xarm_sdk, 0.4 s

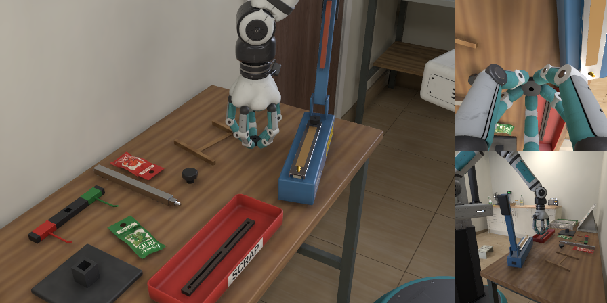R 398 423 120, 1 0 -100, -85 52 0, 22, tips 0 -19 146, 18 -6 145, 11 16 146, -11 15 146, -17 -6 145. Base. Camera -346 1079 731, 66 -52 -54, -63 -78 -3
arm.set_servo_cartesian([398.3, 423.0, 120.2, -179.8, 0.3, -121.4])
arm.set_gripper_position(116)
arm.move_thumb(0.0, -18.6, 146.2)
arm.move_index(17.6, -5.6, 145.3)
arm.move_middle(11.3, 15.7, 146.0)
arm.move_ring(-10.5, 15.0, 145.9)
arm.move_little(-17.2, -6.0, 145.3)
base.move(0.0, 0.0, 0.0)

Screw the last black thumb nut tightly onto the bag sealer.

arm.set_servo_cartesian([339.1, 400.0, 132.6, -179.9, 0.0, -78.2])
arm.set_gripper_position(35)
arm.move_thumb(0.0, -10.6, 142.1)
arm.move_index(8.6, -2.9, 140.6)
arm.move_middle(5.0, 6.6, 140.8)
arm.move_ring(-3.8, 5.8, 140.2)
arm.move_little(-8.6, -2.3, 140.6)
